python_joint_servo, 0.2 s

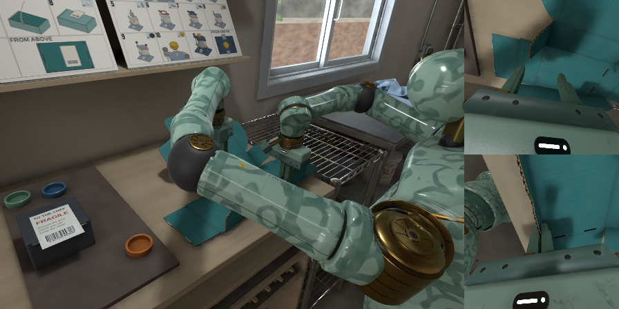R joints 117 11 -93 98 -114 109 -40, 467 6 59, 1 -3 -100, 100 3 1, 3. L joints 122 32 -93 80 148 -124 95, 584 183 126, -5 -1 -100, 4 -100 1, 65. Torso joints 194. Base. Camera 56 618 521, 64 -61 -47, -67 -74 5
right.servo_j([2.048, 0.192, -1.620, 1.719, -1.995, 1.902, -0.692])
right.gripper.move(0.003)
left.servo_j([2.123, 0.550, -1.617, 1.392, 2.585, -2.161, 1.654])
left.gripper.move(0.065)
torso.move(0.194)
base.move(0.000, 0.000, 0.000)

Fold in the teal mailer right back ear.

right.servo_j([2.036, 0.232, -1.612, 1.784, -2.000, 1.902, -0.634])
right.gripper.move(0.000)
left.servo_j([2.111, 0.522, -1.619, 1.337, 2.598, -2.185, 1.616])
left.gripper.move(0.067)
